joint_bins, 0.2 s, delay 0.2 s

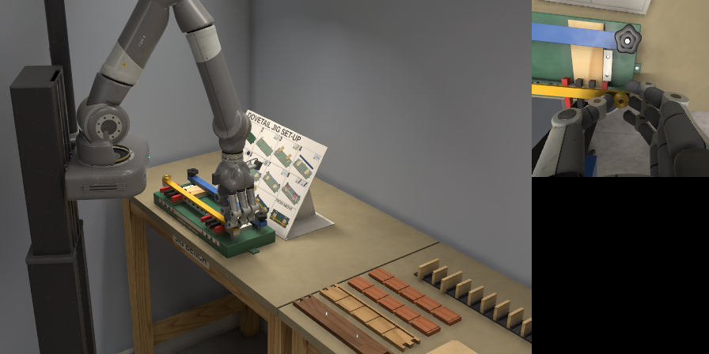R joints -19 24 -23 140 23 23 22, 398 -14 109, 0 0 -100, 54 -84 0, 23, tips 0 -23 176, 30 17 177, 0 23 178, -30 17 177. Torso joints 880. Base. Camera 299 -1865 1053, 9 91 -40, 99 -10 0

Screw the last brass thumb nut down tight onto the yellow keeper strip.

111 133 109 128 150 136 186 14 128 128 128 128 128 128 128 128 128 128 128 128 128 128 128 128
